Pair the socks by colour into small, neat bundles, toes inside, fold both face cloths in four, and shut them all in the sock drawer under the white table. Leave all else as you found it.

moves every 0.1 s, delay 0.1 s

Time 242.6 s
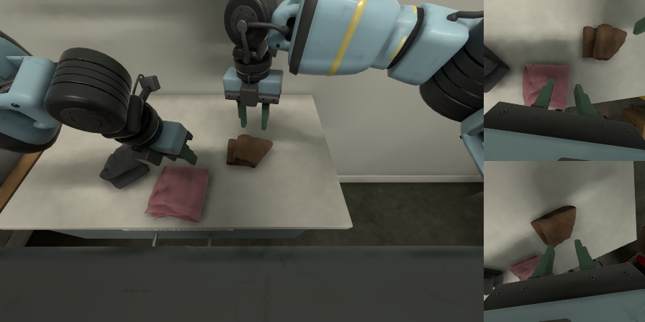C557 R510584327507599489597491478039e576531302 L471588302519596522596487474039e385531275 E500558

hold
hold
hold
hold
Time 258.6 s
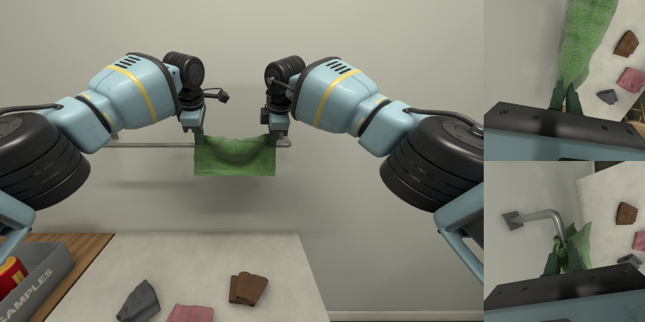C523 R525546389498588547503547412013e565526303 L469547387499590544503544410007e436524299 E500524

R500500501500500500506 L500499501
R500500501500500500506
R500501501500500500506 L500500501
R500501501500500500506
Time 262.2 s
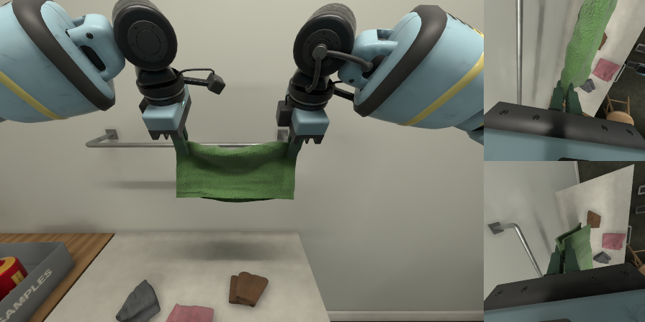C523 R530539343499590543502543410006e596519295 L471539342498590543503543410006e407517287 E500524

R502522491496500500500 L501521492496500500500
R502523492496500500500 L501522492496500500500
R502525492496500500500 L501526492496500500500
R501527493496500500500 L501527493496500500500
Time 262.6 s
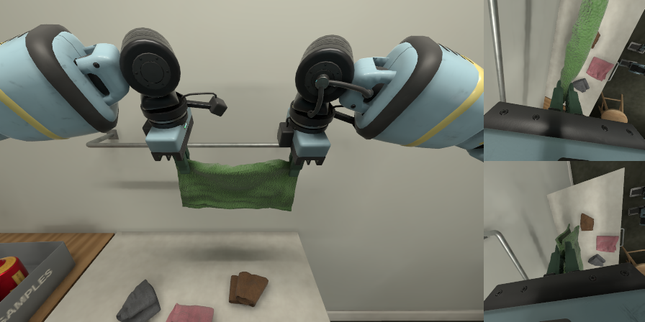C523 R531549340500592538503538408006e599523296 L472549338499592538503538408006e405520287 E500524

R501527494496500500500 L501528494497500500500
R501530494496500500500 L501530495497500500500
R501532494496500500500 L501531496496500500500e496511503
R501533495496500500500 L501533497496500500500
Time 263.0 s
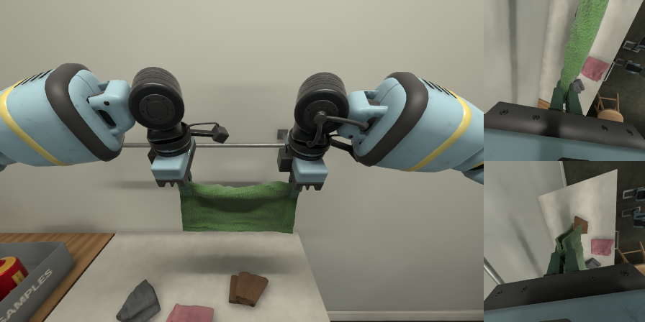C524 R531562337500594533503533406006e602529297 L472562335499594534503534406006e402526289 E500524

R501533497496500501500 L501533497496500500500
R501531498497500500500e505512501 L501531498497500500500
R500528498497500500500 L500528499497500500500
R500520499 L500521499
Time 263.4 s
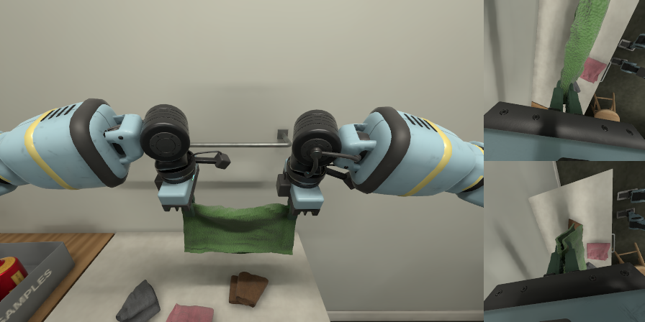C524 R532576336500596529503529404006e604536298 L472575334499596529503529404006e401531290 E500524

R500513500498500500500 L500513500499500500500
R500507500499500500500 L500506500
L500502500
hold
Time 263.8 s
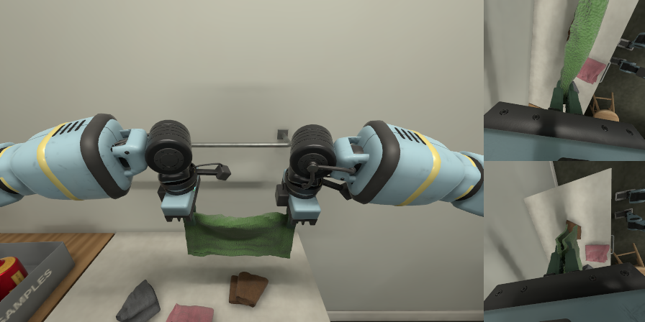C524 R531581336500596527502527404006e604539298 L473581334499596527503527404006e401535291 E500524

hold
hold
R500503500499500500500 L500504500499500500500
R500510501498500500500e501515507 L500511501498500500500e500519509
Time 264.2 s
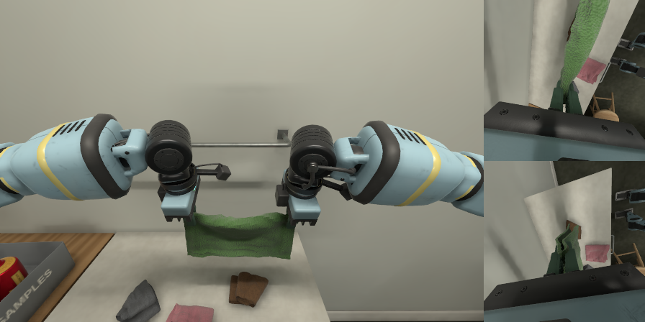C524 R531581336500596527502527404006e604539298 L473581334499596527503527404006e401535291 E500524

R500519501e502529514 L500519502e499535517
R501527501498500500500e503539519 L499527501498500501500e498545521
R501524502e502539517 L500525501e498545519
R500524500e501538515 L500525499500500500500e499544516
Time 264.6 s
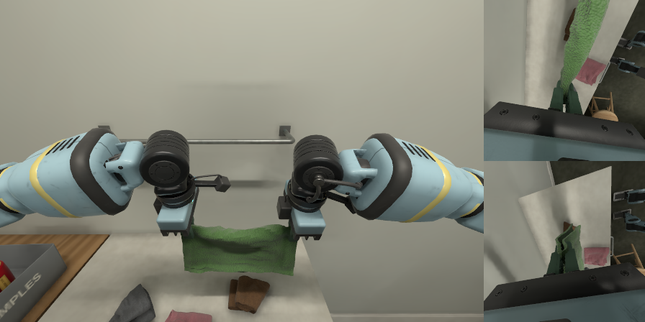C524 R532584328499597524503524403006e605543294 L473584326499597525503525403006e401541288 E500524

R500520499e500533513 L500521499e500537513
R500518499e499530511 L500519499e501533512
R500518499e499529510 L500518500e502531511
R500518499e499528509 L500518500e502531510
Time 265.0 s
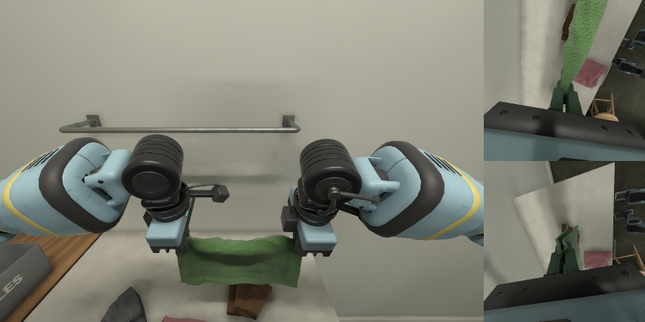C524 R532583319499597525503525403006e606548292 L473582317499597525503525403006e401547286 E500524

R500519499e498529509 L500519499e502531509
R500518500e498528508 L500519499501500500500e502530508
R500518500e498527507 L500518500e503529508
R500519500501500500500e498528507 L500518500e504530507
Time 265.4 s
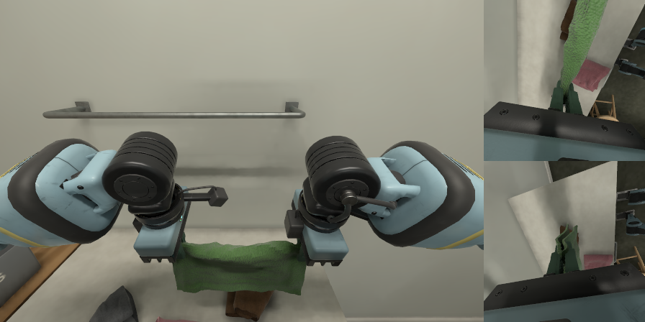C524 R532580313499597525503525403006e605549290 L473580311499597526503526403006e401550284 E500524

R500518500e498527506 L500518500e504529507
R500517499e497526506 L500518499501500501500e504529506
R500516499e497525505 L500516499e504527506
R500511500500500500500e496521505 L500511500e504522505
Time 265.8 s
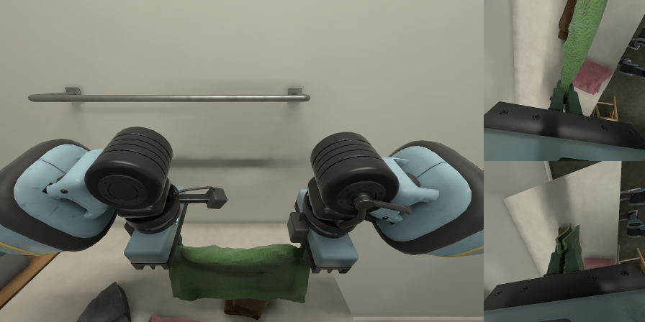C524 R532577309499597526503526404006e604551289 L473577307499596527503527404006e403552284 E500524

Re497513504 L500505500e504515504
R500500500501500500500
L500500500500500500500
hold
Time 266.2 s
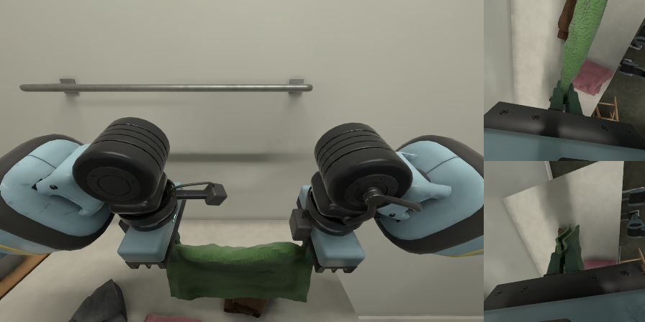C524 R532574308499596527503527404006e603552289 L473574306499596527503527404006e404554284 E500524

hold
hold
hold
B498498500
B493491500
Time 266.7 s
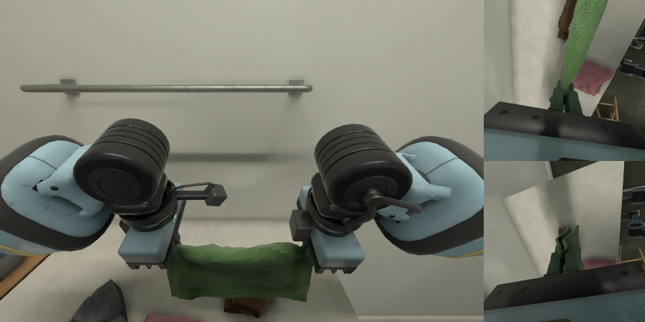C524 R532574308499596527503527404006e603552289 L473574306499596527503527404006e404554284 E500524

B487483500
B482476500
R502500498 B478471500
B477469500
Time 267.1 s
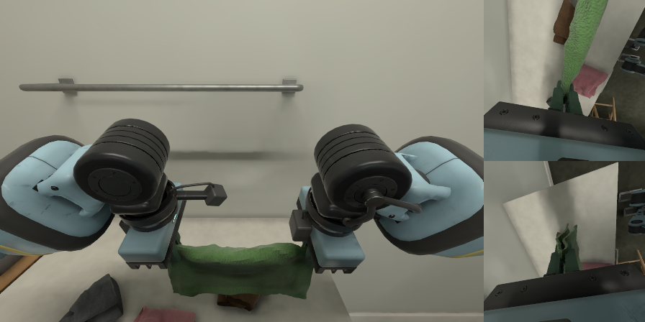C524 R532575308500596527503527404006e604552288 L473574306499596527503527404006e405554284 E500524

B478471500
B481475500
B486481500
B493490500
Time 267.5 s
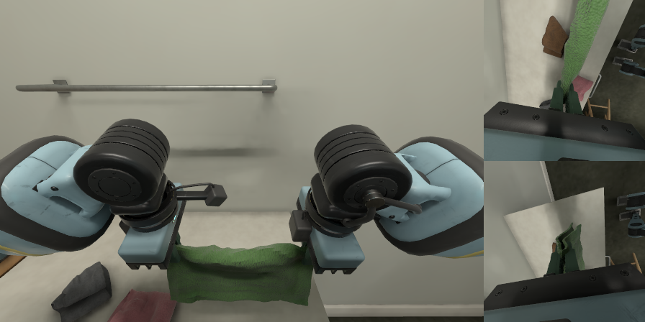C523 R532575308499596527503527404006e603552289 L473574306499596527503527404006e404554284 E500524

hold
hold
hold
hold
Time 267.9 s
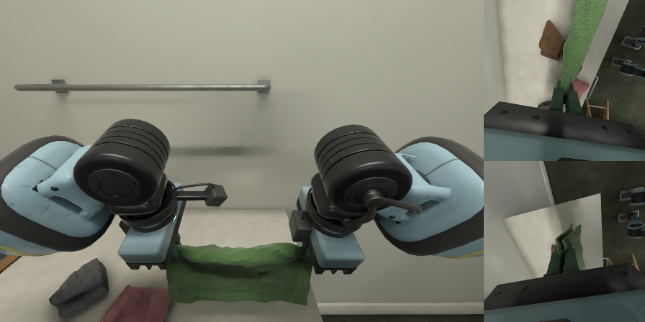C524 R532575308499596527503527404006e604552288 L473575306499596527503527404006e405554284 E500524

hold
hold
hold
hold
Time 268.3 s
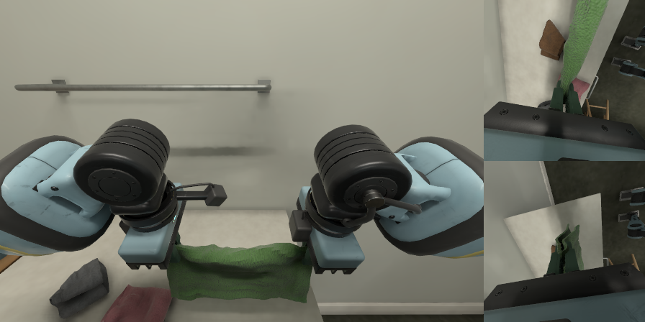C524 R532575308499596527503527404006e603552289 L473574306499596527503527404006e404554284 E500524

hold
E500514
E500541
E500574
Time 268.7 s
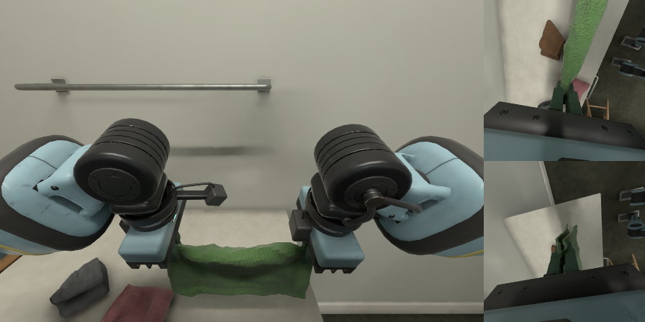C524 R532574308499596527503527404006e603552289 L473574306499596527503527404006e404554284 E500525

E500599
E500607
E500594
E500563
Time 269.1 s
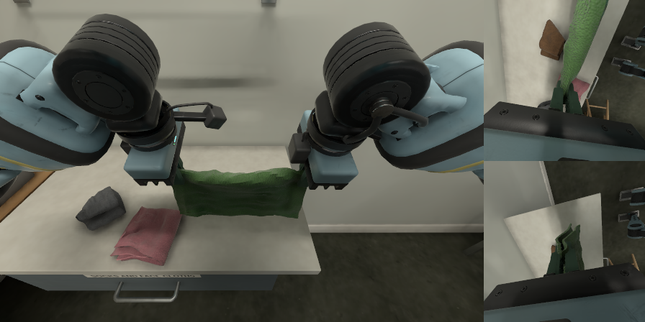C545 R532566310499596527503527404006e603543291 L473566308499596527503527404006e404545286 E500545

hold
hold
hold
hold
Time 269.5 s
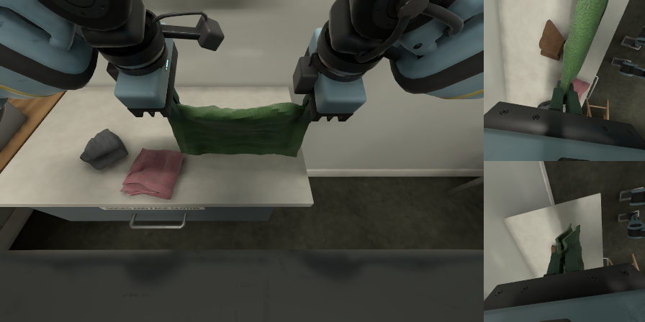C557 R532561313499596527503527404006e603539294 L473561311499596527503527404006e404541289 E500558

hold
hold
hold
hold
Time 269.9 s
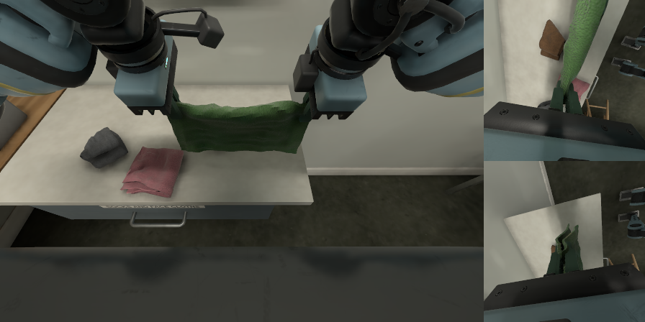C557 R532561313499596527503527404006e603539294 L473561311499596527503527404006e404541289 E500558

hold
hold
hold
hold
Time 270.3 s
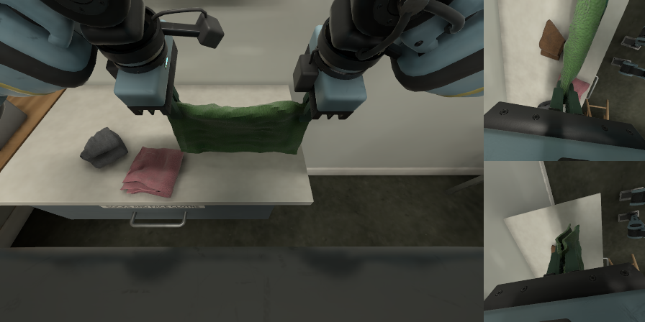C557 R532561313499596527503527404006e603539294 L473561311499596527503527404006e404541289 E500558

hold
hold
hold
hold
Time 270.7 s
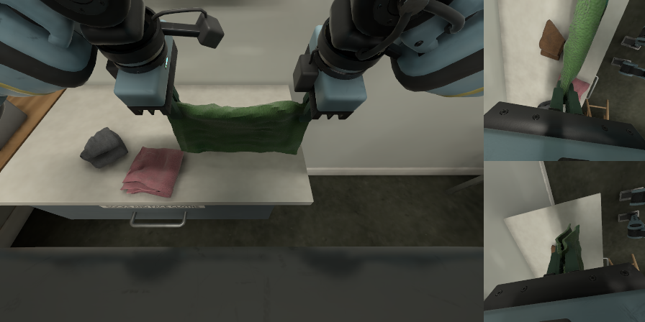C557 R532561313499596527503527404006e603539294 L473561311499596527503527404006e404541289 E500558

R501500496499500500500 L501500496499500500500
R501500491498500500500e504493498 L501500491e498493499
R502500485497500500500e507486496 L502500485498500500500e495487498
R503501480497500500500e509484494 L503501480496500500500e495484498
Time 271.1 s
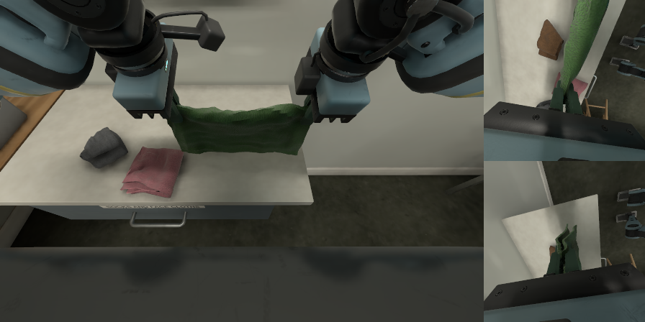C557 R532561311500597526503526403006e604538294 L474561309499597526503526404006e404540289 E500558

R503503476496500500500e509485494 L504503477495500500500e497485498
R504504475494500500500e509486494 L504505476495500500500e495485497
R503505476493500500500e509485494 L503506477495500499500e496485496
R502506478494500500500e508487493 L502507479495500499500e497489497
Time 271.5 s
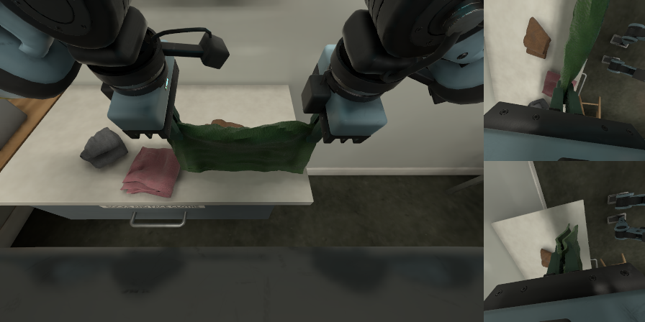C557 R534563301500598520503520402006e608531292 L475563299499598520503520402006e402533288 E500558

R501508482495500500500e505490495 L502509482494500500500e495489497
R501510485494500500500e504496498 L501512484494500500500e496491497
R500515486494500500500 L501516487495500500500e495494497
R500522487495500500500e500505501 L500522487495500500500e496503498
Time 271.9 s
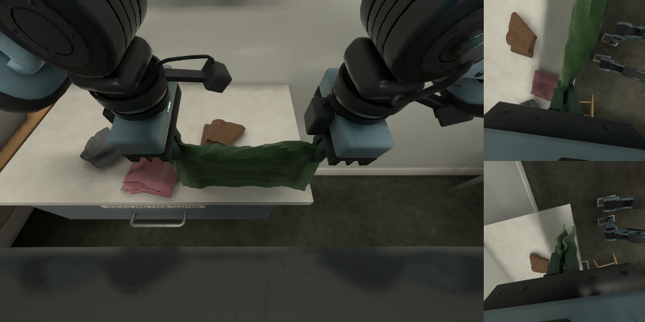C557 R535567293500599512503512401006e610527290 L476568291499599512503512401006e400528287 E500558

R500525489495500500500e501515501 L500525490495500500500
R500526493495500501500 L500527493495500500500
R500526497494500501500 L500526498495500500500
R500524502494500500500 L500524503494500499500
